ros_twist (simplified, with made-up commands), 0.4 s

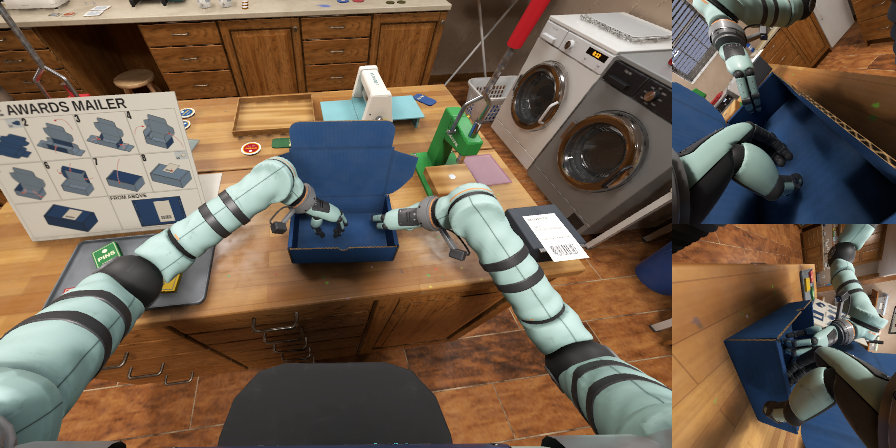R 462 -131 52, 57 0 -82, -1 100 0, 26, tips 13 20 104, 18 59 105, 4 59 105. L 459 13 14, 0 0 -100, -9 100 0, 20, tips 13 -24 104, 18 -56 105, 4 -58 105. Base. Head -1 49. Camera 107 -2 531, 59 -1 -81, -1 -100 0

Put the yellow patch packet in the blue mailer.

right_twist: {linear: {x: 0.004, y: 0.000, z: 0.103}, angular: {x: 0.00, y: 0.54, z: -0.01}}
right_gripper: {position: 0.026}
right_thumb: {thumb_x: 0.000, thumb_y: 0.000, thumb_z: 0.000}
right_index: {index_x: 0.000, index_y: 0.000, index_z: 0.000}
right_middle: {middle_x: 0.000, middle_y: 0.000, middle_z: 0.000}
left_twist: {linear: {x: 0.000, y: 0.000, z: 0.000}, angular: {x: 0.00, y: 0.00, z: 0.00}}
left_gripper: {position: 0.024}
left_thumb: {thumb_x: 0.000, thumb_y: 0.000, thumb_z: 0.000}
left_index: {index_x: 0.000, index_y: 0.000, index_z: 0.000}
left_middle: {middle_x: 0.000, middle_y: 0.000, middle_z: 0.000}
cmd_vel: {linear: {x: 0.000, y: 0.000}, angular: {z: 0.000}}
head: {pan: 0.00, tilt: 0.00}
